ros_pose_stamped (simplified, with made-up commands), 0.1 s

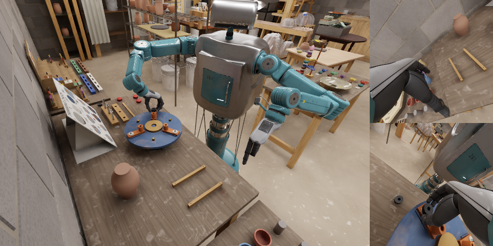R 438 -199 116, 0 0 -100, -94 33 0, 32, tips 15 22 124, 24 69 125, 6 68 125. L 474 387 212, 0 -1 -100, -100 -1 0, 72, tips 15 12 123, 16 -106 124, 6 -44 74. Base. Camera 1003 504 706, -61 -51 -61, -66 75 3
right_pose: {position: {x: 0.4377, y: -0.1994, z: 0.1160}, orientation: {x: -0.580, y: 0.815, z: -0.001, w: 0.000}}
right_gripper: {position: 0.0322}
right_thumb: {thumb_x: 0.0149, thumb_y: 0.0215, thumb_z: 0.1243}
right_index: {index_x: 0.0238, index_y: 0.0690, index_z: 0.1250}
right_middle: {middle_x: 0.0063, middle_y: 0.0684, middle_z: 0.1255}
left_pose: {position: {x: 0.4737, y: 0.3874, z: 0.2119}, orientation: {x: 0.710, y: -0.704, z: 0.000, w: 0.003}}
left_gripper: {position: 0.0719}
left_thumb: {thumb_x: 0.0153, thumb_y: 0.0120, thumb_z: 0.1230}
left_index: {index_x: 0.0158, index_y: -0.1058, index_z: 0.1237}
left_middle: {middle_x: 0.0057, middle_y: -0.0439, middle_z: 0.0740}
base: {forward: 0.0000, left: 0.0000, turn_left: 0.000}

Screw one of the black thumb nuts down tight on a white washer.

right_pose: {position: {x: 0.4389, y: -0.1997, z: 0.1164}, orientation: {x: -0.579, y: 0.815, z: -0.001, w: 0.001}}
right_gripper: {position: 0.0294}
right_thumb: {thumb_x: 0.0153, thumb_y: 0.0206, thumb_z: 0.1243}
right_index: {index_x: 0.0237, index_y: 0.0650, index_z: 0.1250}
right_middle: {middle_x: 0.0063, middle_y: 0.0634, middle_z: 0.1255}
left_pose: {position: {x: 0.4737, y: 0.3875, z: 0.2120}, orientation: {x: 0.711, y: -0.704, z: 0.000, w: 0.003}}
left_gripper: {position: 0.0718}
left_thumb: {thumb_x: 0.0156, thumb_y: 0.0115, thumb_z: 0.1235}
left_index: {index_x: 0.0158, index_y: -0.1050, index_z: 0.1240}
left_middle: {middle_x: 0.0060, middle_y: -0.0438, middle_z: 0.0745}
base: {forward: 0.0000, left: -0.0001, turn_left: 0.000}
